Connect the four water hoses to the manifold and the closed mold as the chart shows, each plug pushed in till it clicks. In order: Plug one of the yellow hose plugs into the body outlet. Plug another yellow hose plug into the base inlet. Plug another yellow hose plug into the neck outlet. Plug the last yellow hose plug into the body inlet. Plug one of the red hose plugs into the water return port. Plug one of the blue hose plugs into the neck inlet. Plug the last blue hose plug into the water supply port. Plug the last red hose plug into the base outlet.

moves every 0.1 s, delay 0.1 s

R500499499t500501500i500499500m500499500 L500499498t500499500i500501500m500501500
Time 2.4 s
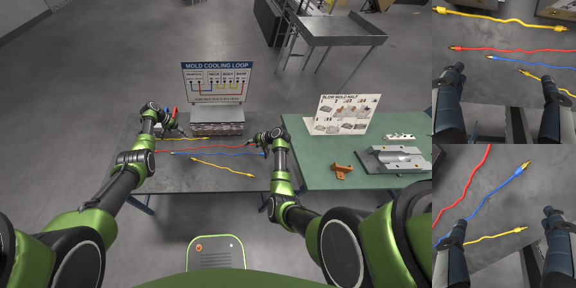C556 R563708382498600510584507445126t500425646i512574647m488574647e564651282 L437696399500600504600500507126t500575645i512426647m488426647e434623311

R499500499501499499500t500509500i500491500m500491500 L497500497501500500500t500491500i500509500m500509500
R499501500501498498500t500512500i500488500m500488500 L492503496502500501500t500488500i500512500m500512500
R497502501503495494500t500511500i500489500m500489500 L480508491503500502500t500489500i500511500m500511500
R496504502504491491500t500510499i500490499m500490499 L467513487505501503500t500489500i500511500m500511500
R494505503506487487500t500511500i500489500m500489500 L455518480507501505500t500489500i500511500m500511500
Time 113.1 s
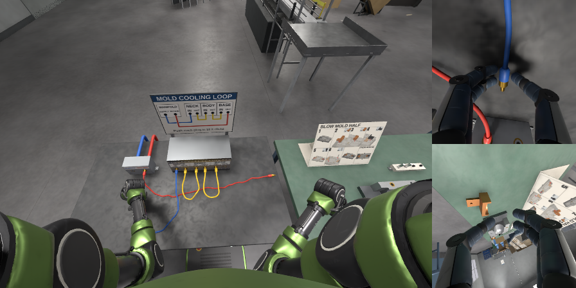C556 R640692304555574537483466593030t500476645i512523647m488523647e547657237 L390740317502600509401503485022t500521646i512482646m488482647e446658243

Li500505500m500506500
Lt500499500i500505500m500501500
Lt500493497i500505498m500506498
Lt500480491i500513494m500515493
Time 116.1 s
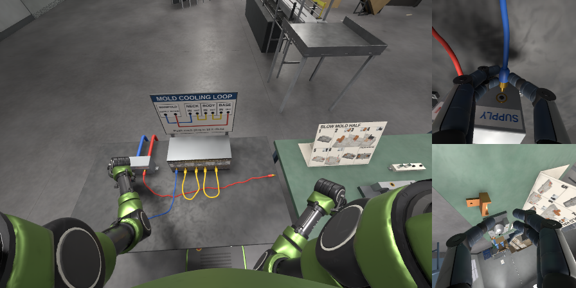C556 R640692303555574537483466593030t500476645i512523647m488523647e547657237 L372729341505599509400505494011t500514644i512486646m488486646e431653266

hold
hold
L500499501
L500499504
L500499509
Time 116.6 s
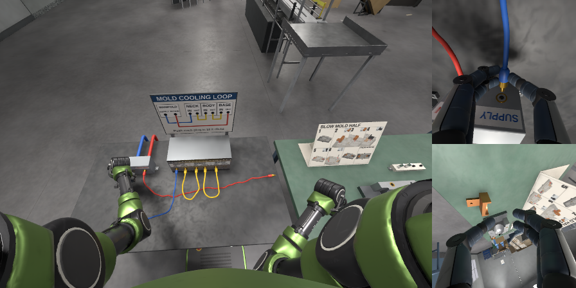C556 R640692303555574537483466593030t500476645i512523647m488523647e547657237 L371729342505599509400505494011t500514644i512486646m488486646e431653266

L500499511
L500499511
L500499508
L500499507
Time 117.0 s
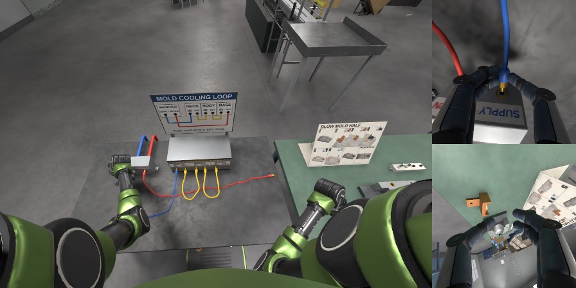C556 R640692303555574537483466593030t500476645i512523647m488523647e547657237 L371729345505599509400505494011t500514644i512486646m488486646e430651269

L500499508
L500499509
L500499510
L500499512t500472485i500526486m500526486
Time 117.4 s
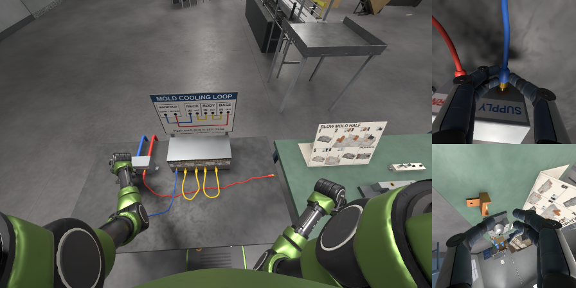C556 R640692303555574537483466593030t500476645i512523647m488523647e547657237 L371729348505599509400505494011t500514644i512486646m488486646e429651271

L500498514
L499498516
L499498515
L499498514
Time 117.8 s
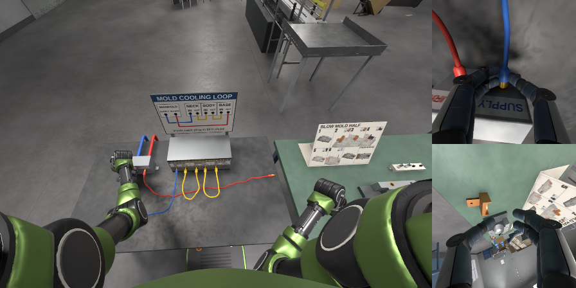C556 R640692304555574537483466593030t500476645i512523647m488523647e547657238 L371729351505600508400505494011t500514644i512486646m488486646e428649276

Lt500471483i500524488m500525488
L500499505
L500498500
L500498496
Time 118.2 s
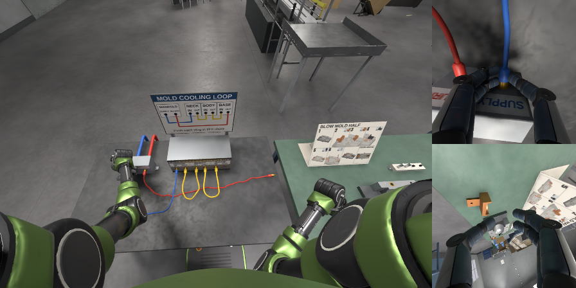C556 R640692304555574537483466593030t500476645i512523647m488523647e547657238 L371729352505600508400505494011t500514644i512486646m488486646e427649277

L501499494
L501499494
hold
hold
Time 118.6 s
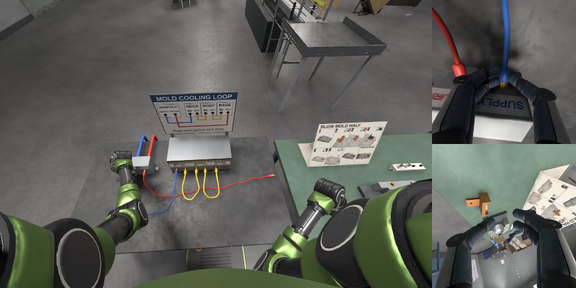C556 R640692303555574537483467593030t500476645i512523647m488523647e548657236 L371729350505599509400505494011t500514644i512486646m488486646e428650273

hold
L501499497t500484493i500513495m500513495
L501499499t500501500i500501500m500501500
Lt500502500i500499500m500499500
Lt500502500i500498500m500498500
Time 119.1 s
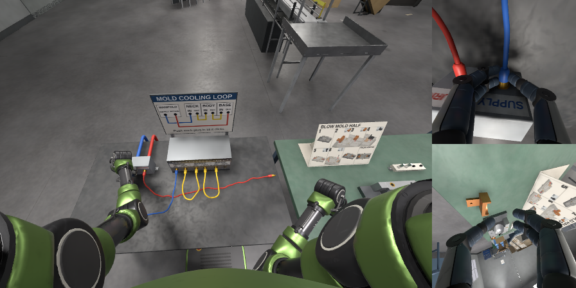C556 R640692303555574537483466593030t500476645i512523647m488523647e547657237 L371729350505599510400505494013t500515644i512485647m488486647e428650273

Lt500503500i500497500m500497500
L500500499t500506500i500493500m500492500
Lt500507501m500493500
Lt500504501
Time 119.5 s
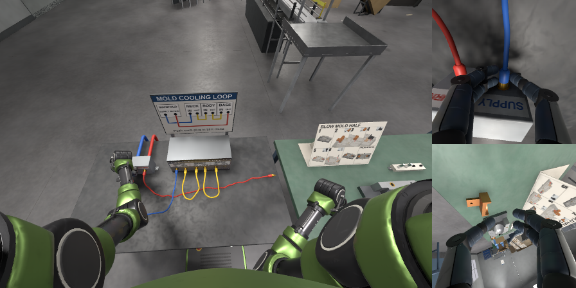C556 R640692303555574537483466593030t500476645i512523647m488523647e547657237 L371729350505599509400505494021t500519645i512482647m488482647e428649274

hold
hold
R496503503501500499500 L501493497
R490507508502499498500 L500486494t500501500
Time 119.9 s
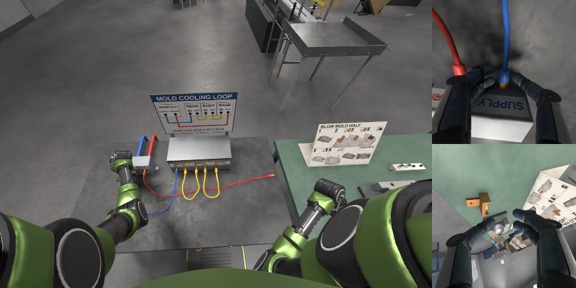C556 R640693303556574537483466593030t500476645i512523647m488523647e547657237 L371729350505599509400505494029t500523645i512477647m488477647e428649274

R480515519502499497500 L498474487503498502500
R471522529503498497500 L496464479506496504500
R462529538502497500500 L494461473510493508500
R458532542501496504500 L494463469513490511500
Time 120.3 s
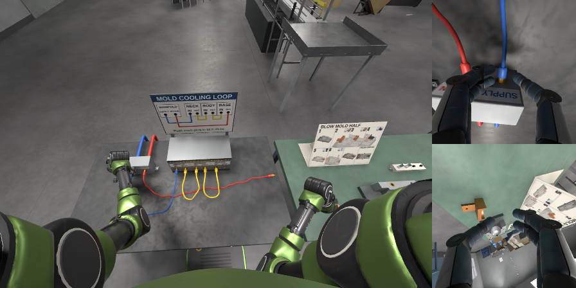C556 R632699312557572540480465591030t500476645i512523647m488523647e548656234 L370719345500599515400502490030t500524645i512477647m488477647e432653265

R456533545498495508500 L493467468515489514500
R456534547496495512500 L491469467515489515500
R455534548493495516500 L490470467515489516500
R456533548491495519500 L489470466515490517500
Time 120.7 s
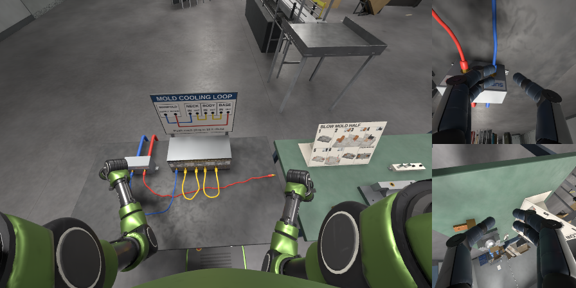C556 R617710327548578540480466592030t500476645i512523647m488523647e555658241 L367709336482594529403489478030t500524645i512477647m488477647e441657251

R457531546488496520500 L489470465515490518500
R460529544485496521500 L488470465515491519500
R463527541483497520500 L488471465513492518500
R465525539482497520500 L489472466511493517500
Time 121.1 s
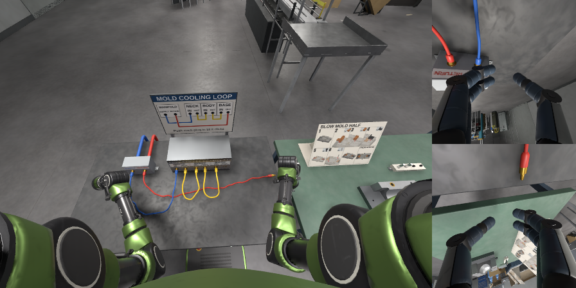C556 R605719339530590530482474595030t500476645i512523647m488523647e559658254 L363700326463584539409476466031t500524645i512477647m488477647e448658240

R467524537482498518500 L490476471508495513500
R469522535483499515500 L492482478505497508500
R473518528486500511500 L495489487
R479512520490500507500
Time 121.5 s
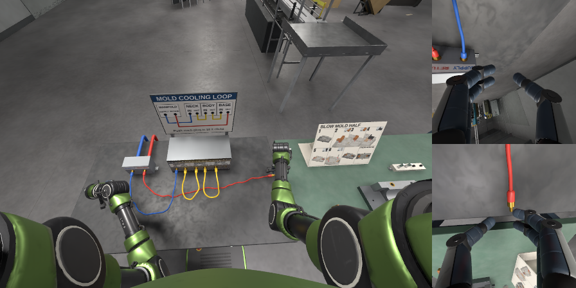C556 R593728351512599511483491598030t500476645i512523647m488523647e564653277 L359692318450575544415467459030t500524645i512477647m488477647e454657232

R487507511 L499498497
hold
hold
hold
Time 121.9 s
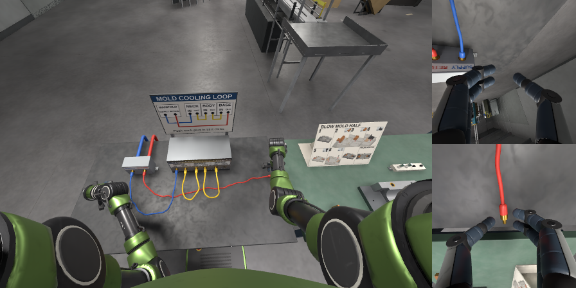C556 R589730354508600505484497599030t500476645i512523647m488523647e566648288 L359692316450575544415467459030t500524645i512477647m488477647e455657230

hold
hold
hold
hold
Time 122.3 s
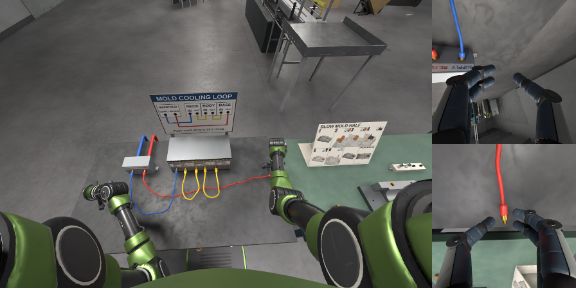C556 R589730355508600505483497599030t500476645i512523647m488523647e566648288 L359692317450574544415467459030t500524645i512477647m488477647e455657231

hold
R500499499
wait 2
R501502500
R501506500
R502513500
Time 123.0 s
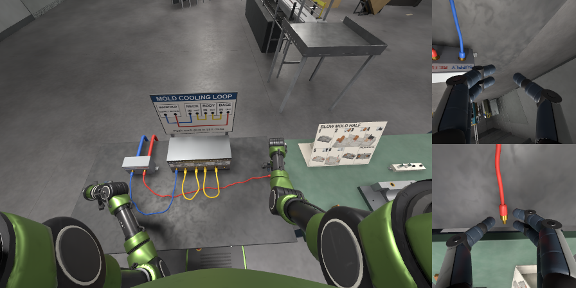C556 R589731355508600505483497599030t500476645i512523647m488523647e566648289 L359692317450574544415467459030t500524645i512477647m488477647e455657231

R502518500
R501521499
R501520499
R500515499
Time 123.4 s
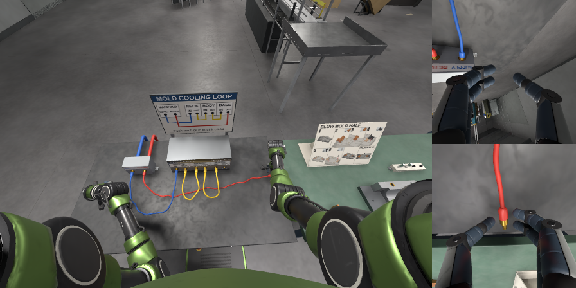C556 R590737355508600505484497599030t500476645i512523647m488523647e566647291 L359692316450574544415467459030t500524645i512477647m488477647e455657231

R500510499
hold
hold
hold
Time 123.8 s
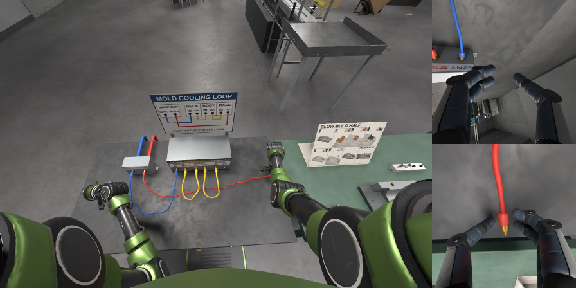C556 R590740355508600505484497599030t500476645i512523647m488523647e567645294 L359692316450574544415467459030t500524645i512477647m488477647e455657230

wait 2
Rt500505500i500495500m500495500
hold
Ri500495500m500495500
Rt500505500i500495500m500495500
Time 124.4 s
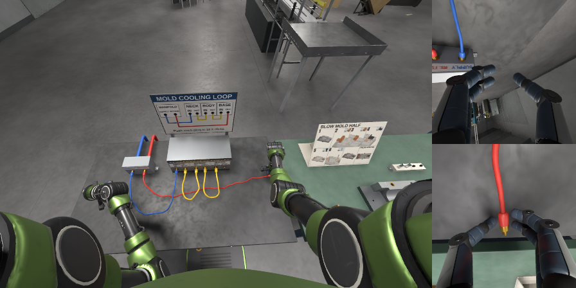C556 R590740355508600505483497599022t500480645i512519647m488519647e567645294 L359692316450574544415467459030t500524645i512477647m488477647e455657230

Ri500495500m500495500
Rt500505500i500495500m500495500
Rt500500501i500494500m500495500
Rt500506498i500495498m500495498
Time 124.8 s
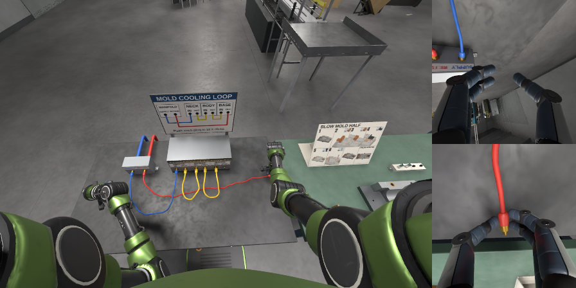C556 R590740355508600505483496599015t500483646i512515647m488515647e567645294 L359692316450574544415467459030t500524645i512477647m488477647e455657230

Rt500519491i500486494m500486494
Rt500530482i500478489m500479489
Rt500531481i500476488m500477488
Rt500530482i500475487m500475487
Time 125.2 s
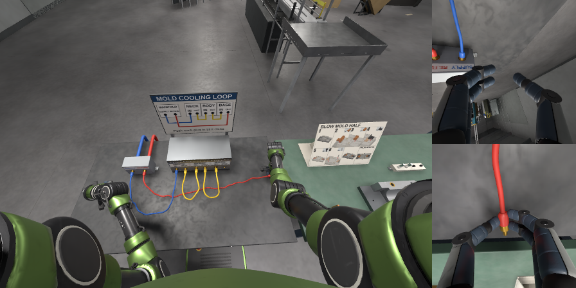C556 R590740355508600505483497599011t500486644i512514647m488514646e567645294 L359692316450574544415467459030t500524645i512477647m488477647e455657230

Rt500528484i500474487
hold
hold
R500494497
R499488494
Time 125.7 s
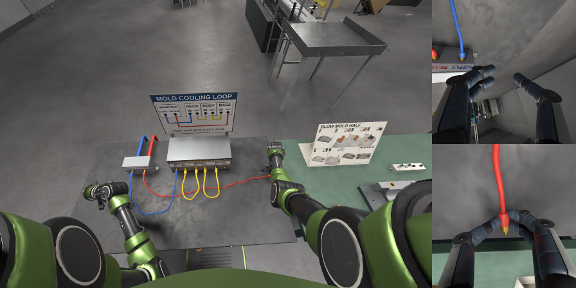C556 R590740355508600505483497599011t500487644i512514647m488514646e567645294 L359692316450574544415467459030t500524645i512477647m488477647e455657230

R491479488504498499500
R481472483508495498500
R471472482510489497500
R464477485510483497500
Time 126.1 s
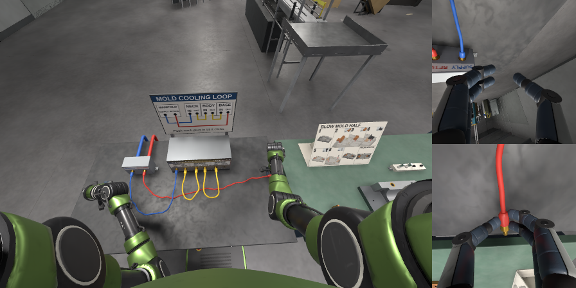C556 R586734352509599510480492598010t500487644i512514647m488514646e564650284 L359692316450574544415467459030t500524645i512477647m488477647e455657230

R461485490509478497500
R461491493508476497500
R462495495507475497500
R463496496507475497500
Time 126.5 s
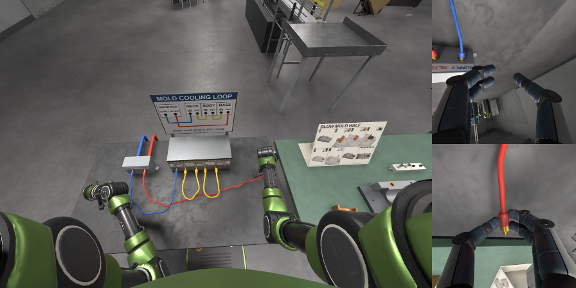C556 R575729349509597522458484589010t500487644i512514647m488514646e559655269 L359692317450574544415467459030t500524645i512477647m488477647e455657231

R462496496506475497500
R462496496505475497500
R461496495503475497500
R462496496502474497500
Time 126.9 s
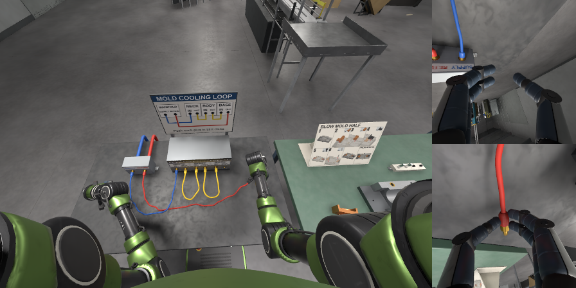C556 R562728348505595530435480573010t500487644i512514647m488514646e557657260 L359692317450574544415467459030t500524645i512477647m488477647e455657231

R462496496501474498500
R462496497500474498500t500527485i500473486m500474486
R462496497499475498500
R462495497498475497500
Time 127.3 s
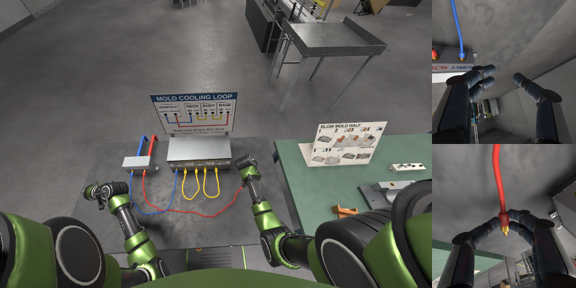C556 R549727347499595531416482551010t500487644i512514647m488514646e556658256 L359692317450574544415467459030t500524645i512477647m488477647e455657231

R462496497497475497500
R462496497496475497500
R462496498495475497500
R462496498494475497500
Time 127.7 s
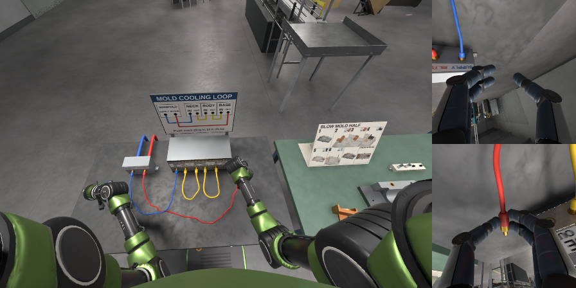C556 R537726346494596527404487526010t500487644i512514647m488514646e555658256 L359692317450574544415467459030t500524645i512477647m488477647e455657231

R460496499493475497500
R459498501492477497500
R461503508491482497500
R467509514491489497500
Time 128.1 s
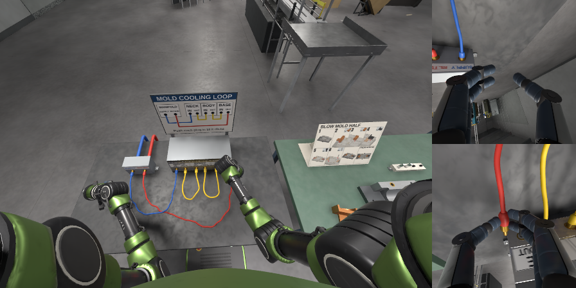C556 R524725346492598517400492500010t500487644i512514647m488514646e552657260 L359692317450574544415467459030t500524645i512477647m488477647e455657231

R478511515493494498500
R489509513495498499500
R497505507
hold
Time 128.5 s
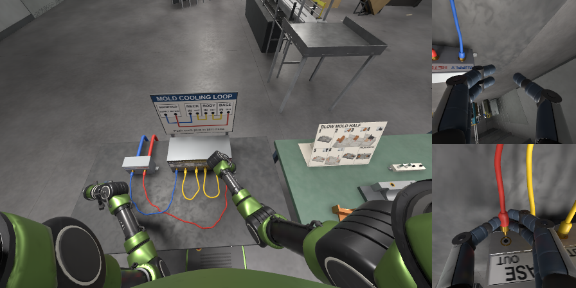C556 R517728350494599509400495493010t500487644i512514647m488514646e545654270 L360692317450575544415467459030t500524645i512477647m488477647e455657230

hold
Rt500527486i500473485
hold
hold
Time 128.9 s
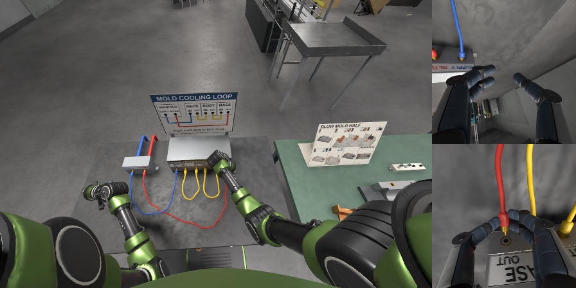C556 R517728351494599508400494493011t500486644i512514647m488514646e544654272 L359692317450574544415467459030t500524645i512477647m488477647e455657231

hold
R501500502501500500500
R501501505
R501501509502500500500
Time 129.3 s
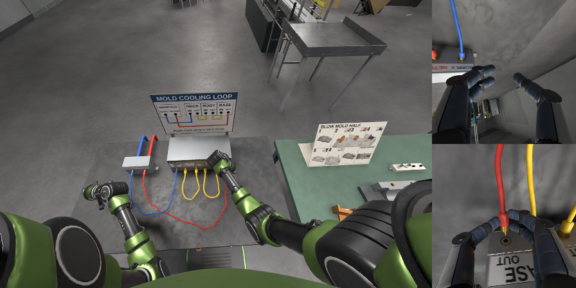C556 R517729351494599509400494493011t500486644i512514646m488513646e545654271 L359692317450575544415467459030t500524645i512477647m488477647e455657231

R501501512
R500500511
R500500509
R500499507
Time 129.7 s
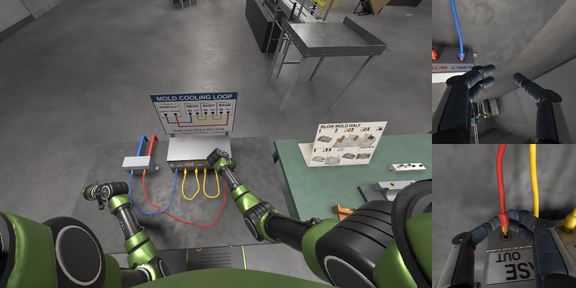C556 R517729355494599510400494493011t500486644i512514646m488513646e543653274 L359692317450575544415467459030t500524645i512477647m488477647e455657231

R500499508
R500499509
R500499511
R500499512
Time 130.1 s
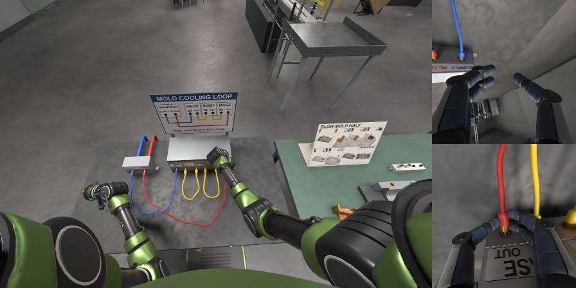C556 R516729357494599510400495493011t500486644i512514646m488514646e542652277 L359692317450574544415467459030t500524645i512477647m488477647e455657231

R500499515
R500499516
R500499517
Rt500529483i500475487m500475488
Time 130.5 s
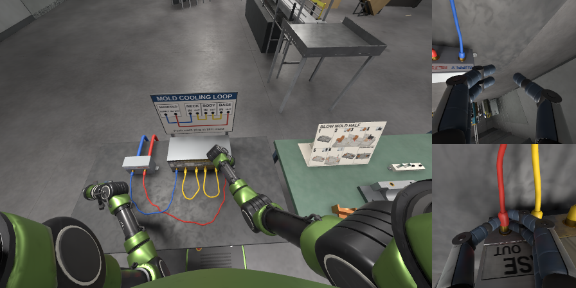C556 R516729361494599509400495493011t500486644i512514646m488514646e541651281 L359692317450574544415467459030t500524645i512477647m488477647e455657232

hold
R500499507
R500499502
R500500498
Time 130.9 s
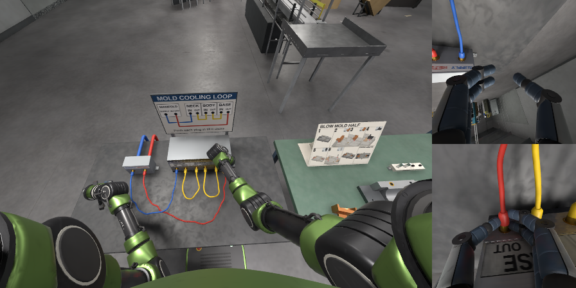C556 R516729362494599509400495493011t500487644i512514647m488514646e541650283 L359692317450574544415467459030t500524645i512477647m488477647e455657232

R500500496
R501500496501500500500
hold
hold
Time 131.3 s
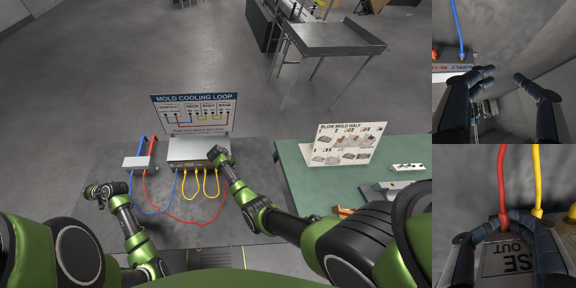C556 R516729360494599510400494493011t500487644i512514647m488514646e541651279 L359692317450575544415467459030t500524645i512477647m488477647e455657231

hold
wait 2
R500500498t500515493i500486495m500487495
R500500499t500499500i500499500m500499500
R500500500t500499500i500501500m500501500
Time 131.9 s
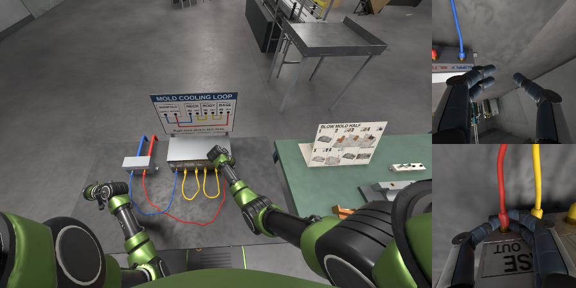C556 R516729360494599511400495493011t500486644i512514647m488514646e542651278 L359692316450575544415467459030t500524645i512477647m488477647e455657230

Rt500498500i500503500m500503500
Rt500498500i500504500m500504500
Rt500494501i500508500m500507500
Rt500492501i500506500
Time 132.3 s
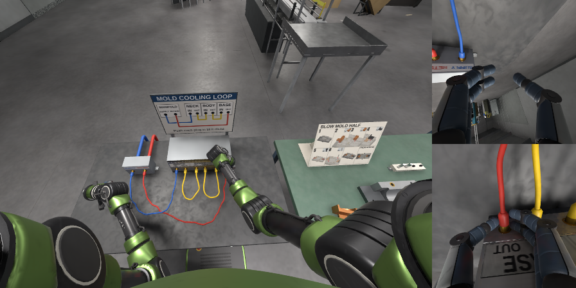C556 R516729360494599510400495493018t500483644i512518647m488518647e541651279 L359692317450574544415467459030t500524645i512477647m488477647e455657231

R501499499
Rt500497501
hold
hold
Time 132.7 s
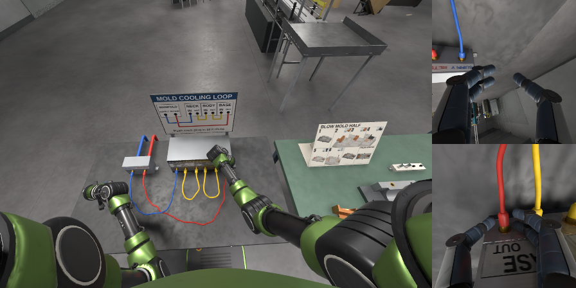C556 R516729360494599510400495493030t500476645i512523647m488523647e541651279 L359692317450575544415467459030t500524645i512477647m488477647e455657231

hold
R501493497
R502485494
R509475486503502502500
R518469477507505504500
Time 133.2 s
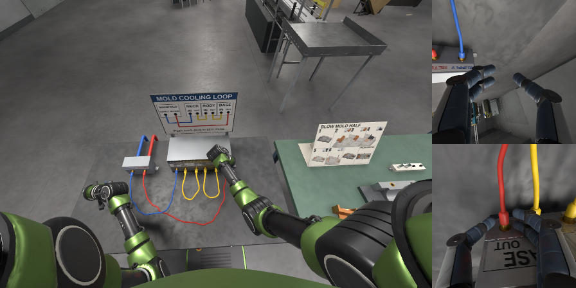C556 R517727359494599510400495493030t500476646i512523647m488523647e542651278 L359692316450575544415467459030t500524645i512477647m488477647e455657230

R528471470511509506500
R533476467515512508500
R536482467517515508500
R536486468519516508500
